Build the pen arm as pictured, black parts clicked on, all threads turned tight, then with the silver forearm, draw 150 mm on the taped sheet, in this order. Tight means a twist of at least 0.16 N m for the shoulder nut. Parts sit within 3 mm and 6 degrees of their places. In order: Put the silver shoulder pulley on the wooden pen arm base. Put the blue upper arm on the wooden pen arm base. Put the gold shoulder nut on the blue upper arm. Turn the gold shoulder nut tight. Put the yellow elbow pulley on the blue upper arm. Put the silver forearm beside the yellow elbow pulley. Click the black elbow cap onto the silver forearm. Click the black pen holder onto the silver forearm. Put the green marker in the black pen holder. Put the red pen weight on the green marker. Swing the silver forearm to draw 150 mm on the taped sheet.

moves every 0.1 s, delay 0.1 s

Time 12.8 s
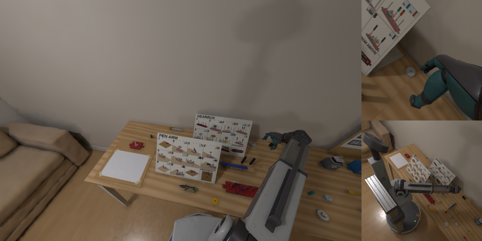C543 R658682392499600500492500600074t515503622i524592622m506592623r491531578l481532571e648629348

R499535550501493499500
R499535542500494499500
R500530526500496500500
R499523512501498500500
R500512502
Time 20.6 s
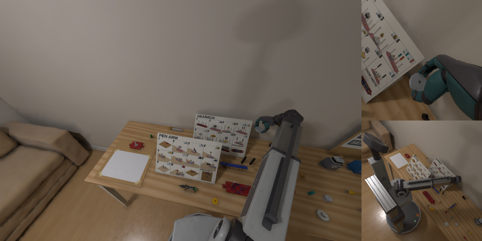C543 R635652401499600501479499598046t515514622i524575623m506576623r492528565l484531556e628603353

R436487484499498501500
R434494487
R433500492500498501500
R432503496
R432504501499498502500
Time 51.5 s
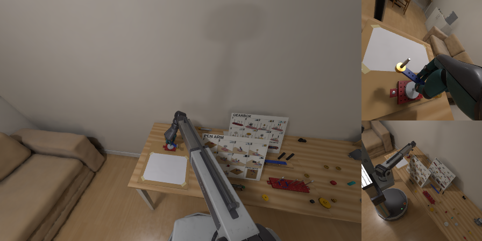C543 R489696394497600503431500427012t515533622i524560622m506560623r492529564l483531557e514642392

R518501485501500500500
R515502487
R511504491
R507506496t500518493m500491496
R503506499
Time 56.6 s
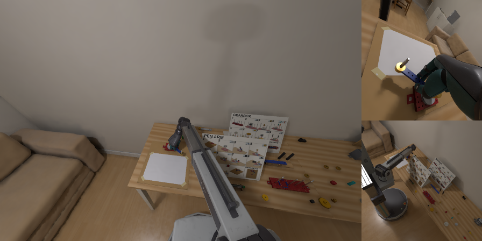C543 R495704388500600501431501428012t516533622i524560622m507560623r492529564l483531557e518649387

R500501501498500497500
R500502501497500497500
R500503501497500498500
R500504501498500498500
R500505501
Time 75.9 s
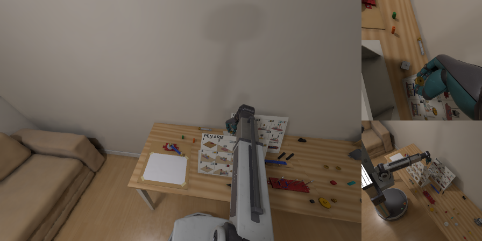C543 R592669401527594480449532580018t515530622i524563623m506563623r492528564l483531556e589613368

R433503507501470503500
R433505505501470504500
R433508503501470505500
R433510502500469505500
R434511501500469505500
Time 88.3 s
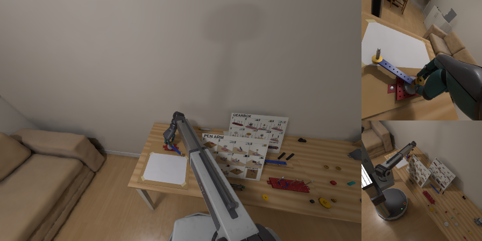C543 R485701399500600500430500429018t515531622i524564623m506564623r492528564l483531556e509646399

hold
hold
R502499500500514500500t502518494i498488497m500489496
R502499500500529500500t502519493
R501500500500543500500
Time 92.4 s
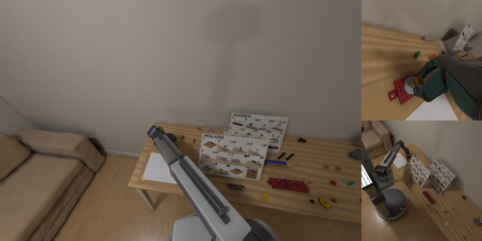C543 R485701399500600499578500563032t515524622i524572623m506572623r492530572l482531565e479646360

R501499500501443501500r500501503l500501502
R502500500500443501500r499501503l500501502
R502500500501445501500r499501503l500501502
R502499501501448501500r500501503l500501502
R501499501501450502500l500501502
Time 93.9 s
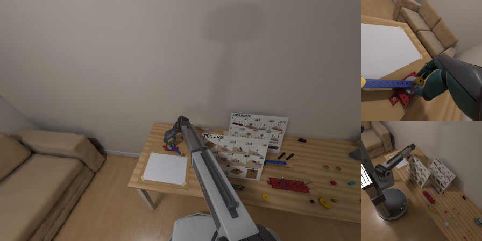C543 R485701399500600502411501455023t516528622i524566623m506566623r491531578l482532570e515646391

R501499501498464500500i500495500m500495500
R501499501498485500500i500495499m500498500
R501499500t501508498i499497499m500498499r500500499l501500500
Rt501516495i499494498m500495497r500499496l501499497
R501500500500501500500t502522493i498490498m500491496l502499496
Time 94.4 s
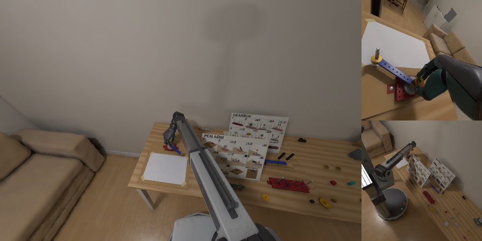C543 R485701399500600500429500429020t515529622i524564623m506564623r491531578l482532570e509646398

R501500500500512500500t502520493r500499496
R501499500500526500500r500499496l502500496
R501499500500540500500i498490497r500499496l501500496
R501500500500550500500r500499496
R501500500500556501500r500499496l501499496
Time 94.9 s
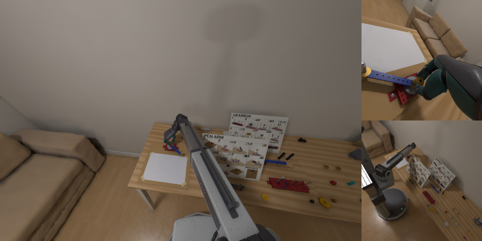C543 R485701399501600499403501474018t514530622i524563623m507563622r492530572l483531563e517646387

R501500500501557501500r500499496l501500496
R501500501501557500500
R501500501501556500500t504519493r500499496l500500497
R501500500501555500500
R501500500501553500500r500500496
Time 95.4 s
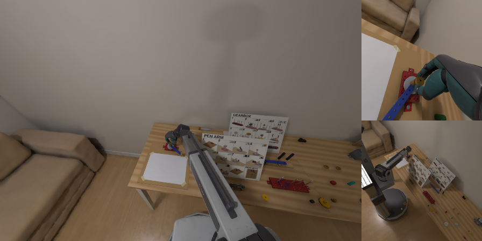C543 R485701399500600499427501568018t514531622i524563623m507564622r492528567l483531558e515645361

R501500500501551500500
R501500500501549500500
R500500500501550499500
R500500501501554499500m499490496r500500497
R501500501501556498500
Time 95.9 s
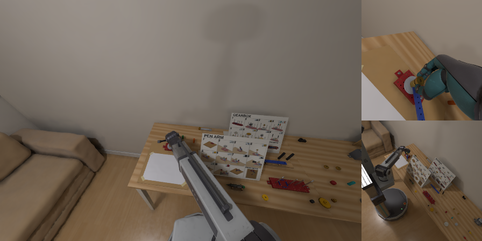C543 R485701399499600499509501600018t514531622i524564623m507564622r492528565l483530557e498645350

R501499501500557498500
R501499501500557499500
R501500501500557499500
R501499501499557499500
R501499501498557499500
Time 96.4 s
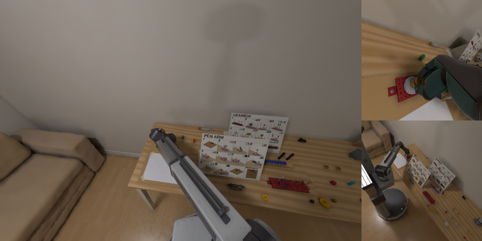C543 R485701399499600501589501545018t515531622i524564623m506563622r492528564l483530557e476646363

R501499500498557499500
R501499500499557499500
R501499500499547499500
R501499500498525499500
R501499500498508500500
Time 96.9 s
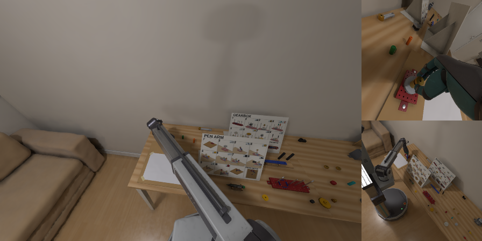C543 R485701399500600501593500464018t515531622i524564623m506563622r492528564l483530557e471646384

Rt502515495i499490498m500493498r500501498l501501500
Rt502517494m500493497
Rt501510497i499494499m500496499r500500499
R501499500500498500500t500501500i499500500m500499500r500499500l500499501
R501499500500497500500t500499500i499501500m500501500r500499501
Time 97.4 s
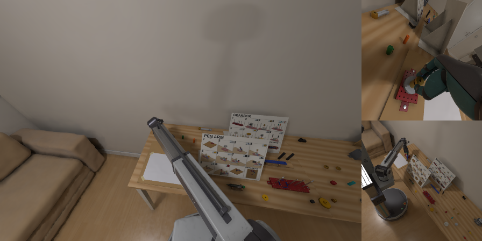C543 R485701399500600500593500464019t515530622i524564623m506564623r492528564l483531556e471646385

R501499500500495500500
R501500501500491500500t500500499i500501499m500501499
R501500501500483500500t500500499m500501499
R501500500500472500500t500496500i500505500m500505500
R501500500500458500500t500496500
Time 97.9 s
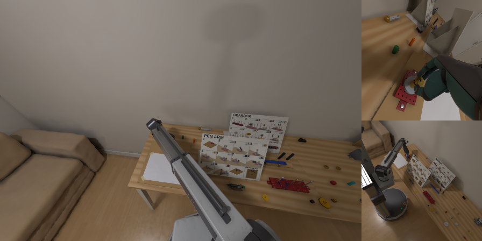C543 R485701399500600500599500489024t515527622i524567622m506566622r493528565l483530557e471646378

R501500500500448500500i500503500l500500501
R501500500500444500500r499500503l500500505
R501500500501443500500m500501500r499502507
R501499500501443501500i500501500r499502507l500501510
R501499500501443501500r500501505
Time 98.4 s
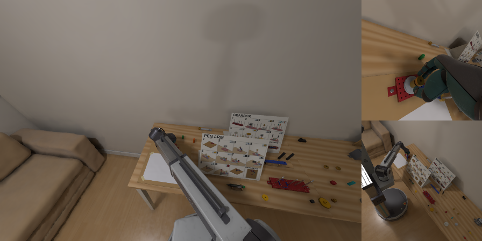C543 R485701399500600499565501576031t515524622i524570622m506570623r492529571l483530562e483646356

R502499500501443501500r500501503l500501505
R501500500501445501500r500501503
R501500501501448501500r500501503l500501502
R501499501501450501500l500501502
R502499501500450502500r500501502l500501502
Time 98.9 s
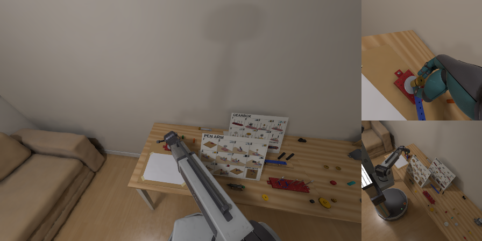C543 R484701399502600499475501597031t515524622i524570623m506570623r492531577l482531568e505645352

R502499502500450502500l500501502
R501499502500448502500l500501502
R501499502500446502500
R501499501499444502500
R501499501499443501500t500501500i500502500l500500501
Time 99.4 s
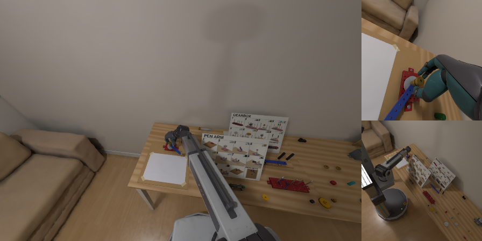C543 R485701399501600500407501537031t515524622i524570623m506570623r492531578l482532570e518646369

R501499501499443501500t500504500i500498500m500496500
R501499502499443501500t500505500
R501499501498443501500m500496500
R501499501498445500500t499504500i500498500m500496500
R501499501498461500500t499499500i500497500m500496500
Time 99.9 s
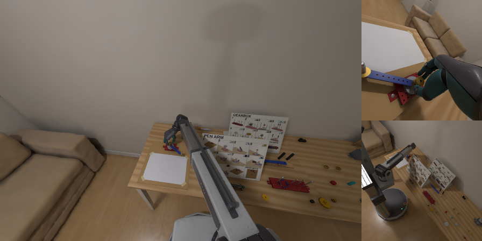C543 R485701399500600501419501441024t516528622i524568623m506566623r492531578l482532570e512646395

R500499501m500496500
R500499500499496500500i500497500m500501500
Ri500497500
hold
Ri500497500
R501500500500502500500t500503500i500501500m500499500
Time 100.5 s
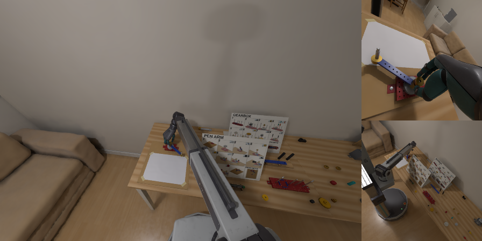C543 R484701399500600500430500429023t515527622i524564623m506566623r492531578l482532570e509646398

R501500500500504500500t501509498i499498500m500495499r500499497l501500498
R501500501500512500500t501510497i499497499r500499496l502499496
R501500501500522500500r500499496
R501500500500537500500t501511497i500495499m500495498r500499496l502499496
R501499500500549500500t502512497i499493499m500494498r500499496l501499496
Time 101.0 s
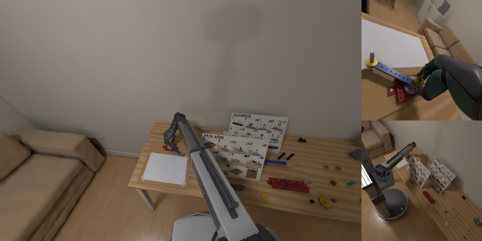C543 R484701399501600500415500447019t514529621i523564623m506564623r492531575l483531567e514646392

R501499500500555501500t502514496m500493498r500499496l501499496
R501500500501556501500t503516495i499492498m499493497r500499496l501499496
R501500499501557500500t504518494i499491498m499492497r500499496l501500496
R501500499501557500500t504519493r500499496
R501500500501555500500r500499496l500500498
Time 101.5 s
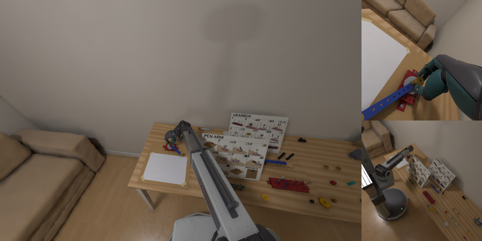C543 R484701399501600499409501542018t513530621i524563623m506563622r492529570l484530560e517646366

R501500500501553500500i498491497m500492496r500499496l500500498
R500500500501551500500
R500500500501550500500
R500499500501551499500m500491497r500500497l500501499
R500499500501553499500
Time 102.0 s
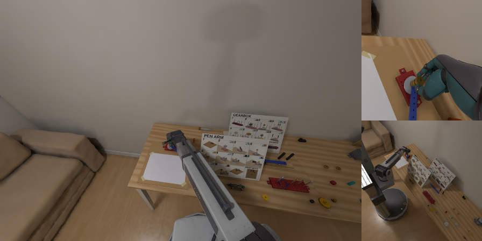C543 R485701399499600499479501598017t514531621i524564623m506563622r492528566l483530557e503645351

R500499501501555499500
R500499501501557499500t505517494i498489497m500490496r499501498
R500499501500557499500
R500499501499557499500
R500499501499557499500
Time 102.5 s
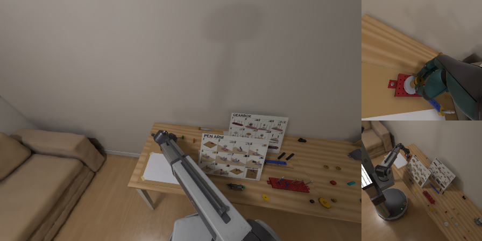C543 R485701399498600500570501571017t514531621i524564623m506563623r492529564l483531556e480646359

R500499501499557499500
R500499501499557499500
R501499501498557499500
R501499501498548499500
R501499501499528499500
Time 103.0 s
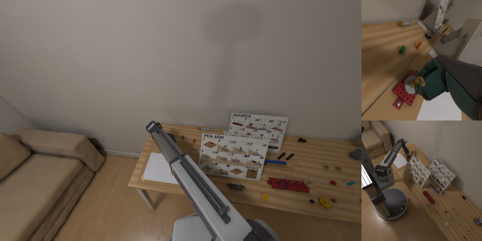C543 R485701399500600501598501478018t515530621i524564623m506562622r492529564l483531556e471646382

hold
hold
R501499501499499500500t502515495i498491498m500493497
R501499501499498500500t501506498i499496499m500497499
R501499501500496500500t500499500i500501500m500501500r500500501
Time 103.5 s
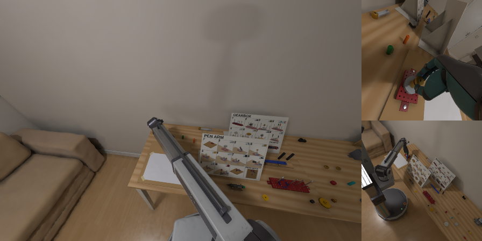C543 R485701399500600500593500464018t515530621i524564623m506563622r492529564l483531556e471647385

R501499501500493500500r500500501
R501499501500486500500t500499500m500501500r500500499
R501500500500477500500i500501500r500500499
R501500500500463501500t500498500i500502500m500502500
R501500500500451500500t500496500i500504500m500503500
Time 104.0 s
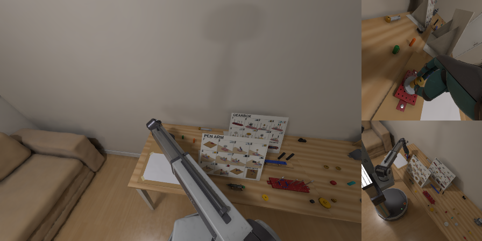C543 R485701399500600500600500490023t515528622i524566623m506565623r492528564l483531556e471646376

R501500500500445500500t500497500i500503500m500504499
R501500500501444500500i500501500r500500502l500500502
R501499500501444500500i500501500m500503500r500500505l500500505
R501499500501443501500r499502509l500500510
R501500500501443501500l500500506
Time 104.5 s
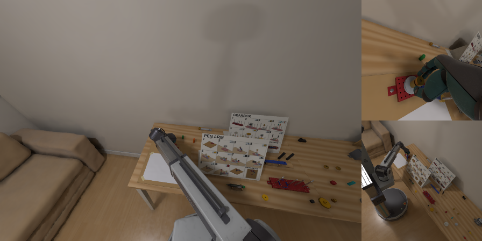C543 R485701399501600499563500577029t515525622i524569623m506570622r492528568l483531559e486646355

R501500500501444501500i500501500r500501505l500501508
R502499500501446501500r500501503l500501506
R502499501501449501500r500501503l500501506
R502499501500451502500r500501502l500501502
R502499502500451502500l500501502
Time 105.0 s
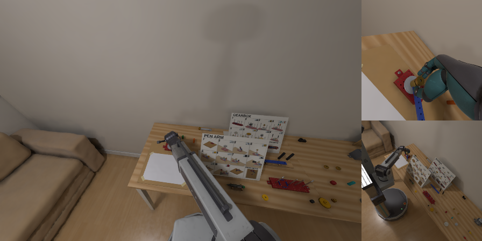C543 R485701399502600500473501596030t515525622i524570623m506570623r492531577l482532569e507645353

R501499502500449502500
R501499501500447501500
R501499501499444502500
R501499501499443502500
R501499502499443502500t500502500i500499500m500498500
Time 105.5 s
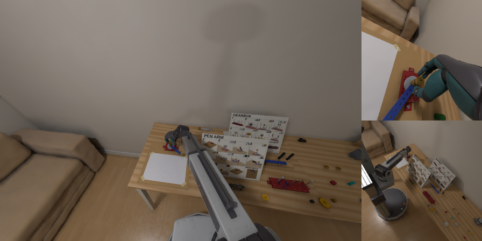C543 R485701399501600500406501534031t515525622i524570623m506570623r492531578l482532570e519646372

R501499501499443501500t500504500i500497500m500496500
R501499501498443500500m500496500
R500499501498443500500t500504500i500497500m500496500
R500499501498454500500t500504500i500497500m500496500
R501499501498475500500t500499500i500497500m500496500
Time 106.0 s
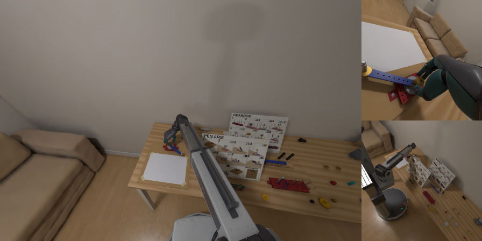C543 R484701399500600501421501439023t515528622i524567623m506566623r492531578l482532570e510646396

Ri500497500m500496500
Ri500496500m500501500
Ri500496500
Rt500503499i500499499m500498499
R501500500500502500500t501509498i499497499m500493498r500499497l500500499
